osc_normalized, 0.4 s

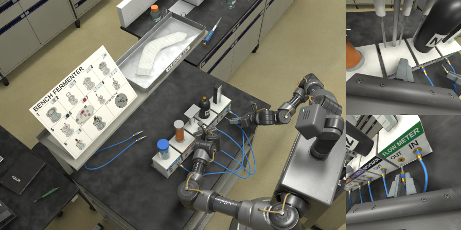R 459 -283 67, 81 8 -58, -20 -90 -40, 13. L 581 -121 130, 58 -54 -61, -67 -74 1, 0. Base. Camera 167 719 1659, 32 -46 -83, -87 -48 -7

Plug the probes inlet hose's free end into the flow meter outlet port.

[0.033, -0.001, -0.038, 0.009, 0.003, 0.011, 1.00, 0.000, 0.000, 0.000, 0.000, 0.000, 0.000, 1.00, 0.000, 0.000, 0.000]
